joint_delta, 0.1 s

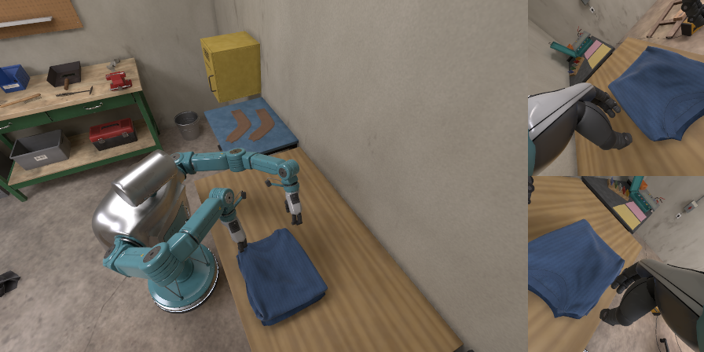R joints 141 14 -103 97 104 -101 128, 496 -65 1024, -11 14 -98, 61 -77 -18, 44, tips 15 17 124, 21 76 126, 5 76 126. L joints 114 11 -72 40 94 -81 -26, 686 89 1017, -5 8 -100, -56 83 10, 44, tips 15 -17 124, 21 -77 126, 4 -76 125. Torso joints 178. Base. Camera 704 -497 1924, -15 65 -75, 98 20 -2

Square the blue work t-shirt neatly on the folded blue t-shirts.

R506455490524477497546499t500500500m500500500 L455593522654507544539500t500501500m500500500 B500500500
